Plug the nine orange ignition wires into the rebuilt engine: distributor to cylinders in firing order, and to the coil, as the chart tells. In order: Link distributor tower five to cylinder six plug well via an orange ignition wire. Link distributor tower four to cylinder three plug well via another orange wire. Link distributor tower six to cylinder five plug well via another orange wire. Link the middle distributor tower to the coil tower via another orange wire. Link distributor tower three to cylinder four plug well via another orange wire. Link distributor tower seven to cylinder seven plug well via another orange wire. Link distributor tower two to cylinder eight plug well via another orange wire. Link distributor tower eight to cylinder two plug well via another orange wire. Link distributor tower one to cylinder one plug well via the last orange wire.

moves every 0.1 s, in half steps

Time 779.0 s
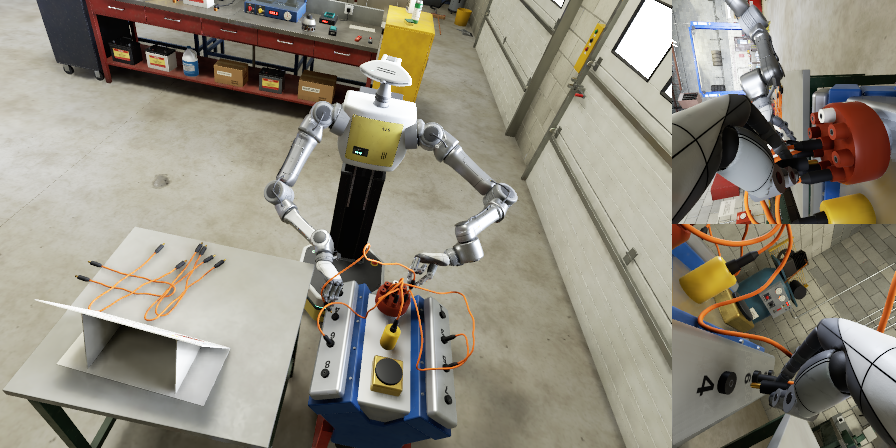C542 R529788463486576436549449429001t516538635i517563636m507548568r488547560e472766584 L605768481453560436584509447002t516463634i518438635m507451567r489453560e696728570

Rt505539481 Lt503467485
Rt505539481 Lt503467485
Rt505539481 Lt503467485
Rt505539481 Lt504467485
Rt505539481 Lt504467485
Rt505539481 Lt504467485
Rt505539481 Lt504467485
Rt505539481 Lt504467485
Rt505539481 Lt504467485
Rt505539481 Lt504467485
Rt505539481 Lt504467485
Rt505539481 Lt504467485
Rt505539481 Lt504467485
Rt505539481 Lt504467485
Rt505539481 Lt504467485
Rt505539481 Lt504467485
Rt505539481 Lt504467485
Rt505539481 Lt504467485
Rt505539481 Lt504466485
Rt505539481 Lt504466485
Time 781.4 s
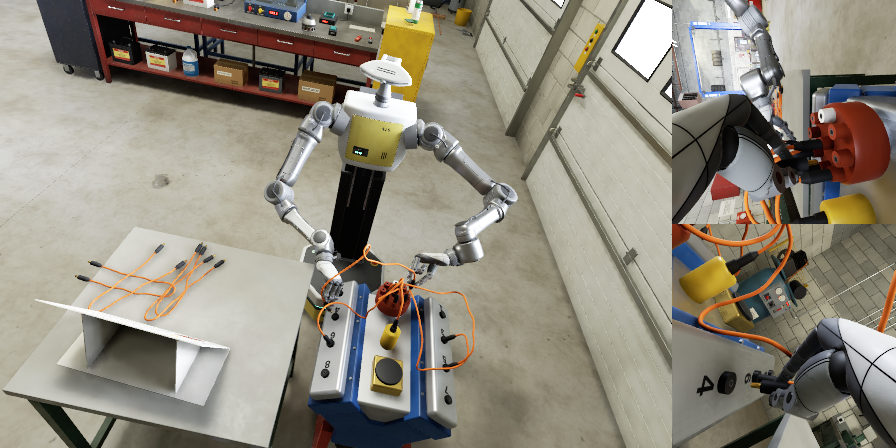C542 R529788463486576436549449429001t516538635i517563636m507548568r488547560e472766584 L605768481453560436584509447002t516463634i517438635m507451567r489453560e696728570

Rt505539481 Lt505466485
Rt505539481 Lt505466484
Rt505539481 Lt505466484
Rt505539481 Lt505466484
Rt505539481 Lt505466484
Rt505539481 Lt505466484
Rt505539481 Lt504466484
Rt505539481 Lt504466485
Rt505539481 Lt504466485
Rt505539481 Lt504466484
Rt505539481 Lt504466484
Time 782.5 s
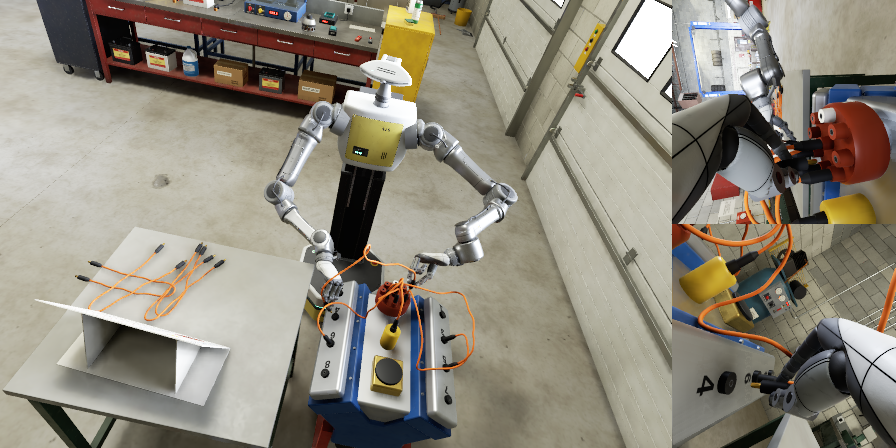C542 R529788463486576436549449429001t516538635i517563636m507548568r488547560e472766584 L605768481453560436584509447002t516463634i517438635m507451567r489453560e696728570

Rt505539481 Lt504466484
Rt505539481 Lt504466484
Rt505539481 Lt504466484
Rt505539481 Lt504466484
Rt505539481 Lt504466484
Rt505539481 Lt504466484
Rt505539481 Lt504466484
Rt505539481 Lt504466484
Rt505539481 Lt504466484
Rt505539481 Lt504466484
Rt505539481 Lt504466484
Rt505539481 Lt504466484
Rt505539481 Lt504466484
Rt505539481 Lt504466484
Rt505539481 Lt504466484
Rt505539481 Lt504466484
Rt505539481 Lt504466484
Rt505539481 Lt504466484
Rt505539481 Lt504466484
Rt505539481 Lt504466484
Rt505539481 Lt504466484
Rt505539481 Lt504466484
Rt505539481 Lt504466484
Rt505539481 Lt504466484
Rt505539481 Lt504466484
Rt505539481 Lt504466484
Rt505539481 Lt504466484
Rt505539481 Lt504466484
Rt505539481 Lt504466484
Rt505539481 Lt504466484
Rt505539481 Lt504466484
Rt505539481 Lt504466484
Rt505539481 Lt504466484
Rt505539481 Lt504466484
Rt505539481 Lt504466484
Rt505539481 Lt504466484
Rt505539481 Lt504466484
Rt505539481 Lt504466484
Rt505539481 Lt504466484
Rt505539481 Lt504466484
Rt505539481 Lt504466484
Rt505539481 Lt504466484
Rt505539481 Lt504466484
Rt505539481 Lt504466484
Rt505539481 Lt503466484
Rt505539481 Lt503466484
Rt505539481 Lt503466484
Rt505539481 Lt503466484
Rt505539481 Lt503466484
Rt505539481 Lt503466484
Rt505539481 Lt503466484
Rt505539481 Lt503466484
Rt505539481 Lt503466484
Rt505539481 Lt503466484
Rt505539481 Lt503466484
Rt505539481 Lt503466484
Rt505539481 Lt503466484
Rt505539481 Lt503466484
Rt505539481 Lt503466484
Rt505539481 Lt503466484
Rt505539481 Lt503466484
Rt505539481 Lt503466484
Rt505539481 Lt503466484
Rt505539481 Lt503466484
R501500502t505539481 L499500502t503466484
R502504501502498499500t505539481 L499506502499500498500t503466484
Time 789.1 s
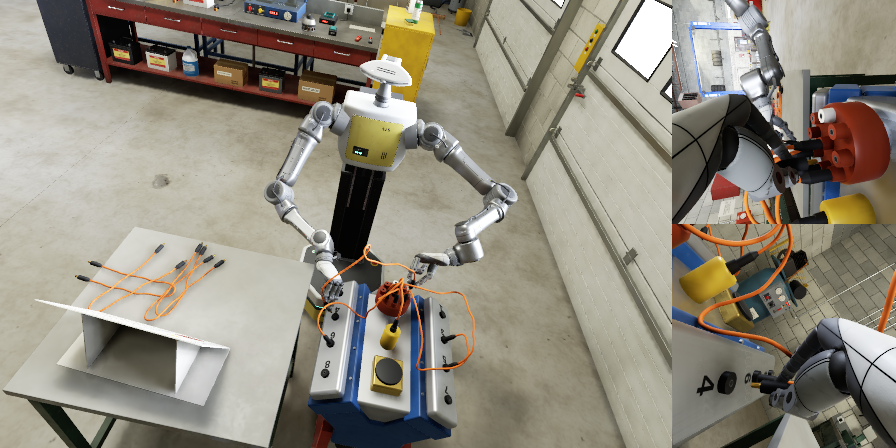C542 R529788463486576436549449429001t516538635i517563636m507548568r488547560e473767584 L605768481453560436584509447002t516463634i517438635m507451567r489453560e696728570

R506512500503498497500t505539481 L497514503499500496500t503466484
R508518498505496497500t505539481 L497520503498500494500t503466484
R508520500t505539481 L497520503498500494500t503466484
R508514500504498499500t505539481 L499516502499500496500t503466484e494500493
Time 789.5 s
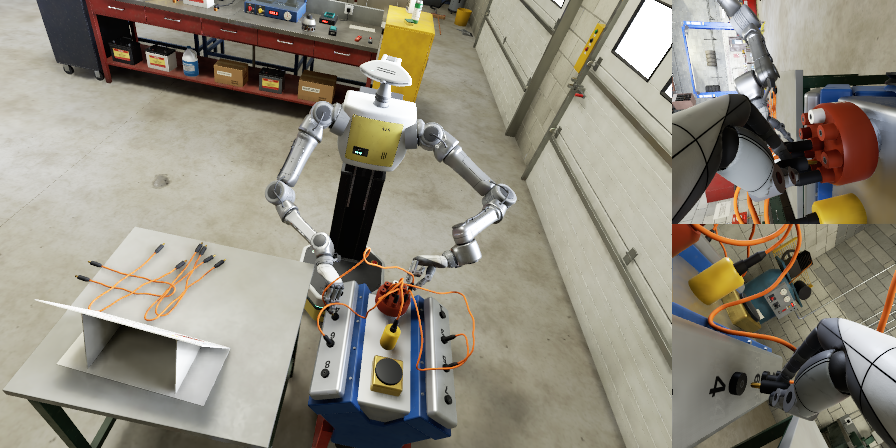C542 R531792462489578438550450429001t516538635i517563636m507548568r488547560e474766583 L604772481455561435584506447002t516463634i517438635m507451567r489453560e695729570

R507512502t505539481 L499512504t503466484
R506508500t505539481 L499510502498500499500t503466484
R504508501t505539481 L499510502t503466484
R504506501t505539481 L499506502t503466484
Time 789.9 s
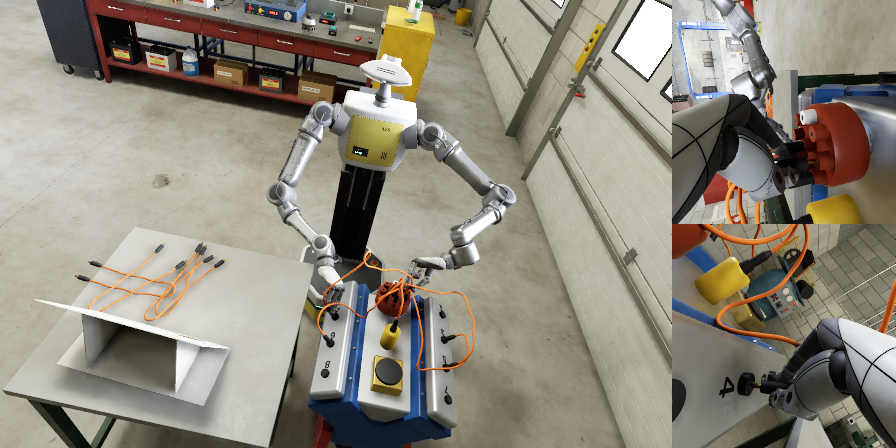C542 R532793462489578439550451428001t516538635i517563636m507548568r488547560e475767583 L604775481455561435584504446002t516463634i517438635m507451567r489453560e695729570

R504506501t505539481 Lt503466484
R504506501t505539481 Lt503466484
Rt505539481 Lt503466484
Rt505539481 Lt503466484
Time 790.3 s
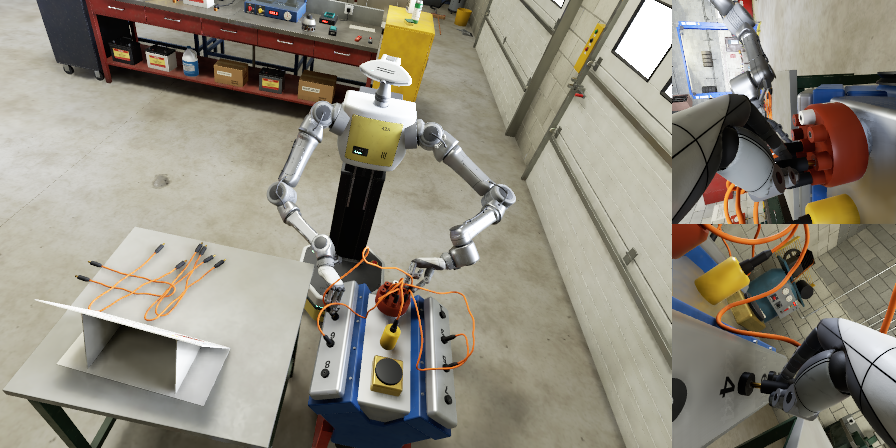C542 R532794462489578439550451428001t516538635i517563636m507548568r488547560e476767583 L604775481456561435584504446002t516463634i517438635m507451567r489453560e695729570

Rt505539481 Lt503466484i506531483
R502502501t505539481 Lt503466484
R499498502t505539481 Lt503466484
R497494503t505539481 Lt503466484
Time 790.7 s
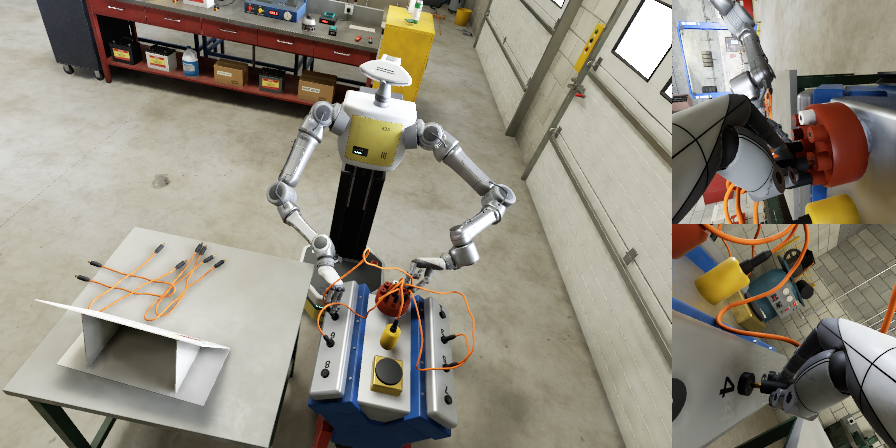C542 R532793462489578439550451428001t516538635i517563636m507548568r488547560e475767583 L604775481456561435584504446002t516463634i518438635m507451567r489453560e695729570

R495490503t505539481 Lt503466484
R495490505t505539481 Lt503466485
R498492507t505539481 Lt503466485
R500498506t505539481 Lt503466485
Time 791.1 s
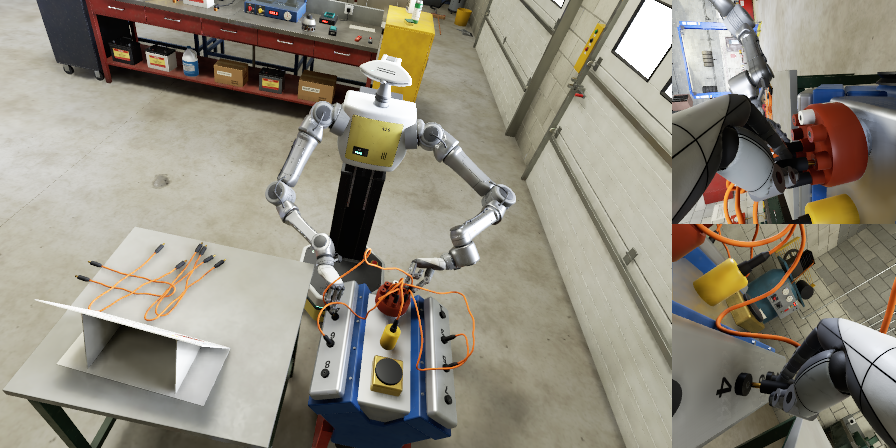C542 R532792463489579439550451428001t516538635i517563636m507548568r488547560e474766583 L604775481455561435584504446002t516463634i518438635m507451567r489453560e695729570

R501502504t505539481 Lt503466485
R502504501t505539481 Lt503466484
R504506501t505539481 Lt503466484
R505506503t505539481 Lt503466484
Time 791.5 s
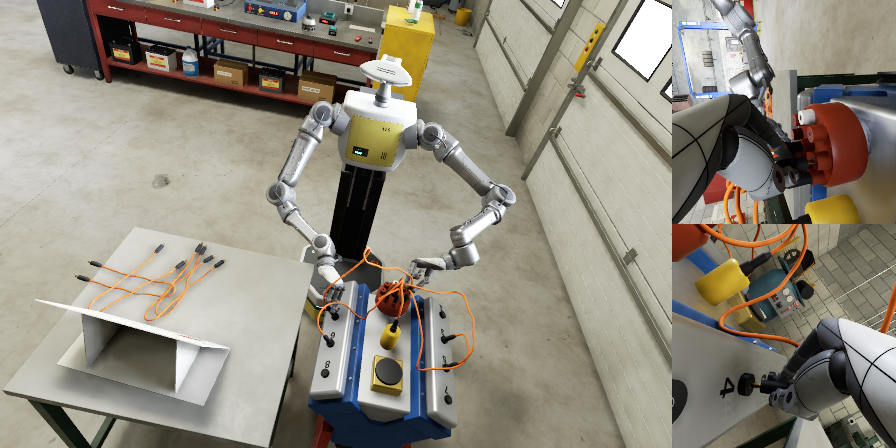C542 R533793463489579439550451428001t516538635i517563636m507548568r488547560e475767583 L604775481455561435584504446002t516463634i518438635m507451567r489453560e695729570

R505506503t505539481 Lt503466484
Rt505539481 Lt503466484
Rt505539481 Lt503466484
Rt505539481 Lt503466484
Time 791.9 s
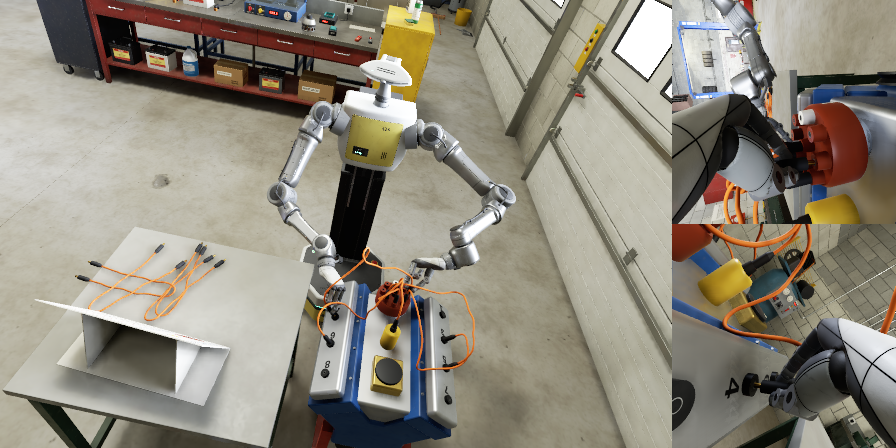C542 R533794463489578439550451428001t516538635i517563636m507548568r488547560e476768583 L604775481455561435584504446002t516463634i518438635m507451567r489453560e695729570

Rt505539481 Lt503466484
Rt505539481 Lt503466484
Rt505539481 Lt503466484
R500502500t505539481 L498500501t503466484
R502504499t505539481 L498504499t503466484
R506510500t505539481 L500510500t503466484
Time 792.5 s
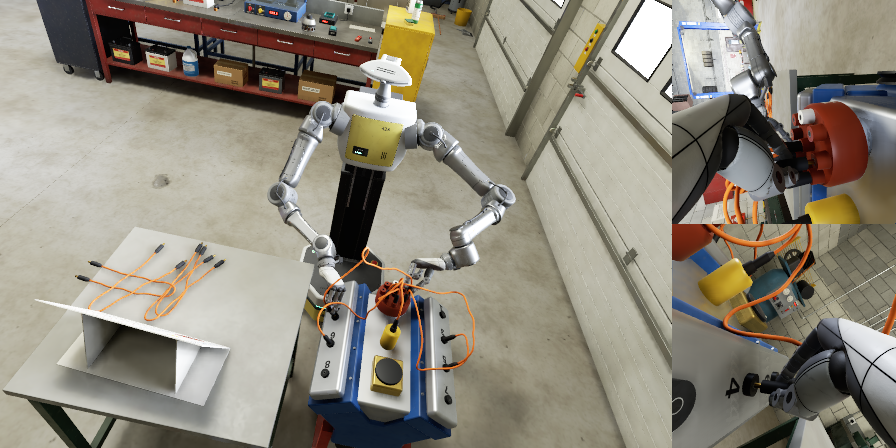C542 R533794463489578439550451428001t516538635i517563636m507548568r488547560e476768583 L604775481455561435584504446002t516463634i518438635m507451567r489453560e695730569

R510514499t505539481 L501516502t503466484
R510514499t505539481 L501518502t503466484
R510514499t505539481 L500518500t504466484
R510516499t505539481 L498520501t504466484
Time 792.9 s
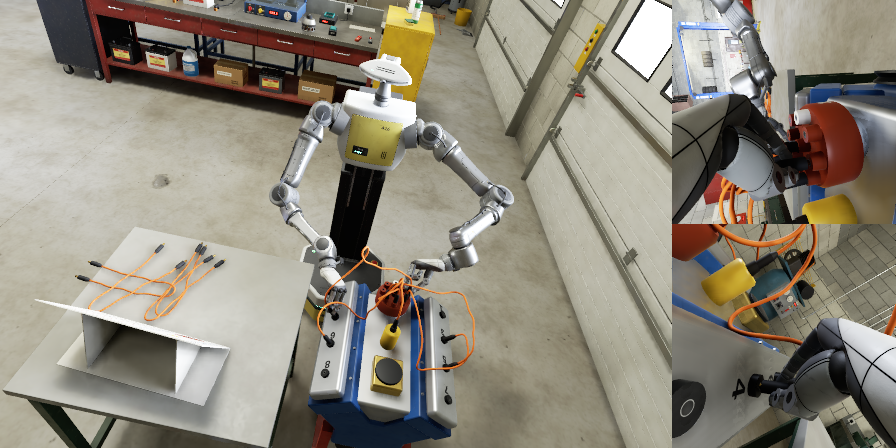C542 R534796463489578439550451428001t516538635i517563636m507548568r488547560e478769583 L604777481455561434584504446002t516463634i518438635m507451567r489453560e694731570

R512518497t505539481 L500520500t504466484
R510516497t505539481 L500522500t504466484
R508514498t505539481 Lt504466484
R508514498t505539481 Lt504466484
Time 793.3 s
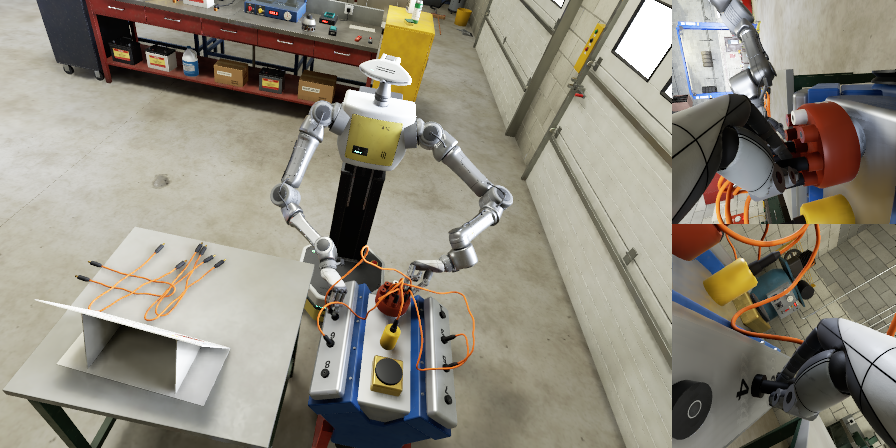C542 R535797463489578438550451428001t516538635i517563636m507548568r488547560e479770583 L604778481456561434584504446002t516463634i518438635m507451567r489453560e694732569

R506510498t505539481 L500512500t504466484
R504506499t505539481 L500506500t504466484
R502502499t505539481e495494497 L501500502t504466484
R498498501t505539481e491492496 L501496502t504466484i506532483
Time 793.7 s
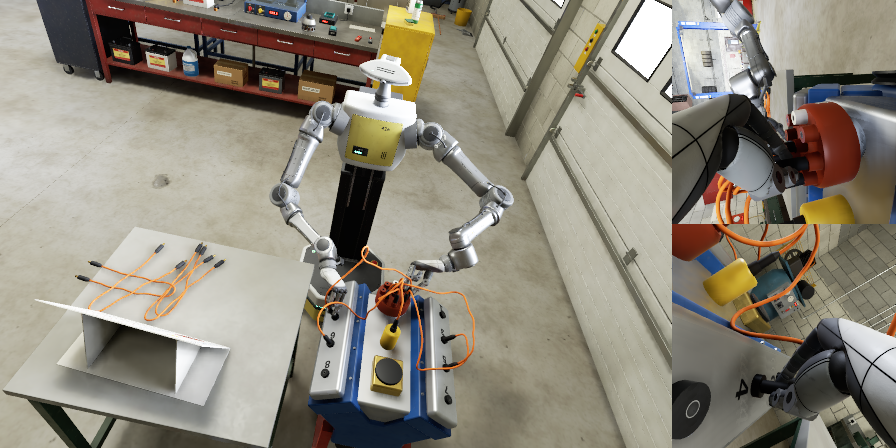C542 R535796463489578439550451428001t516538635i517563636m507548568r488547560e478769583 L604778481456561435584504446002t516463634i518438635m507451567r489453560e694732570

R498496501t505539481 L499494502t504466484
Rt505539481 L499494502t504467484
Rt505539481 Lt504466484
Rt505539481 Lt504466484
R499496502t505539481 Lt504466484
Rt505539481 Lt504466484
Rt505539481 Lt504466484
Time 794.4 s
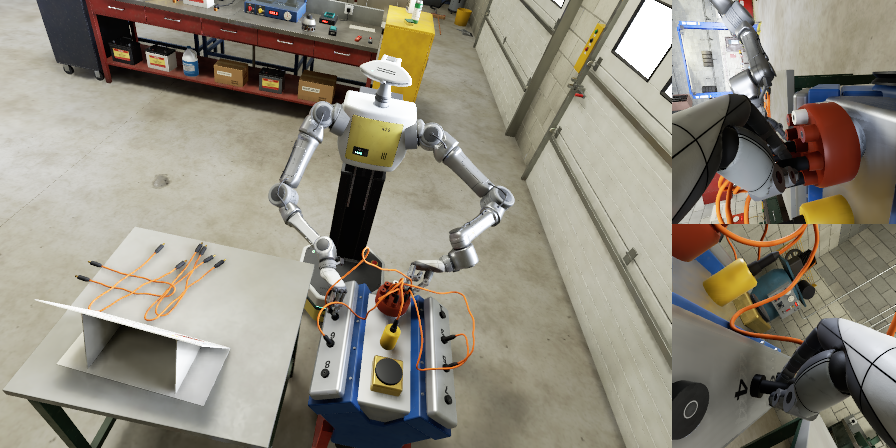C542 R535796463489579439550451428001t516538635i517563636m507548568r488547560e477768583 L604778481455562435584504446002t516463634i517438635m507451567r489453560e694731570

Rt505539481 Lt504466484
R499498502t505539481 Lt504466484
Rt505536484i507466483r500499501 Lt502480493i503519492
Rt502520492i504481492m500501503r501498504 Lt500498500i500502500
Rt499499498i500501498m500497507r501497508 Lt500501500i500499500
Rt499491499i499509499m499499511r501498510
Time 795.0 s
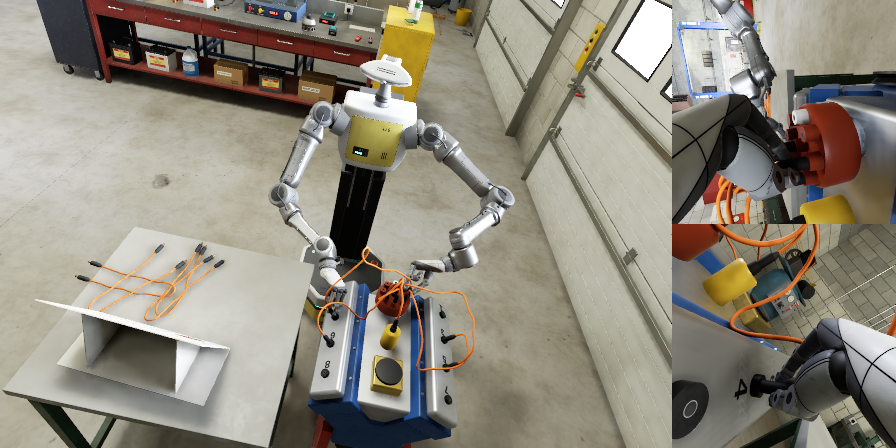C542 R534796462489579439550451428002t516537635i519564636m507548571r489545564e477768583 L604778481455561435584504446005t516465634i517436636m507451567r489453560e694731570

Rt499490499i498510499m500497506r500499507 L499496502t500500499i500500499
Rt498490500i498510500m500499504 Lt500500499i500500499
Rt499496500i499504500m500500502 Lt500504500i500496500
Rt500500501i500500501 Lt499508500i500491500m500501505r500502505
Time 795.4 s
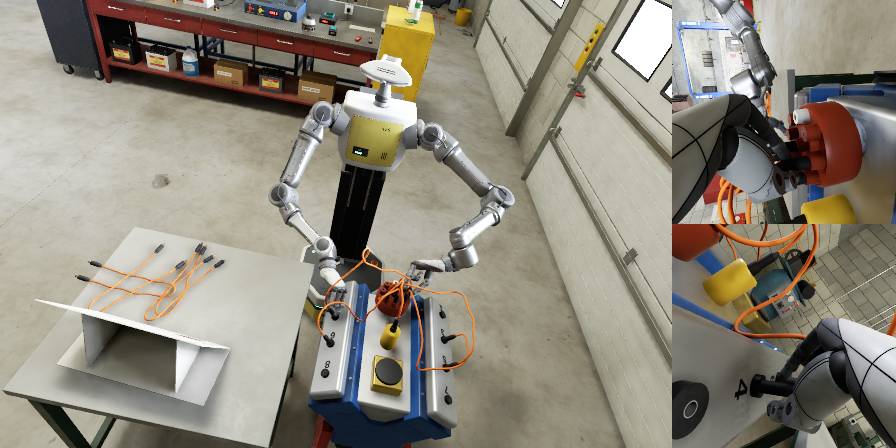C542 R535796463489579439550451428017t515527634i516575635m507546579r489544571e477768583 L604777481455561435584504446007t516466634i517435635m507451567r489453560e694731570

Lt499507500i499492500r500503507
Rm500501501 Lt499503500i499496500m500501508r500503507
Rt500501500 Lm499500507r500501506
Lm500500503
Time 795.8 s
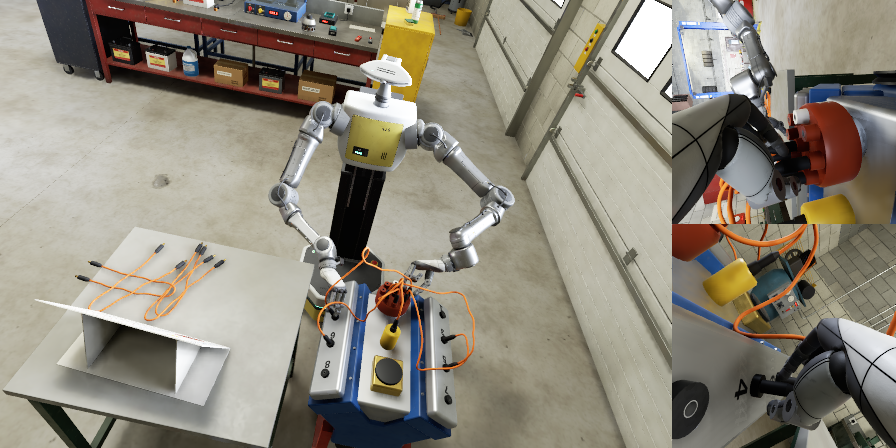C542 R535796463489579439550451428016t515528635i517573636m507547580r489544571e477768583 L604777481455561435584504446016t515472634i516427635m507453575r489456568e694731570

Lm500500502r500500503
Lm500500502
R499494504 L500496506
R503490510 L505494513m500500502
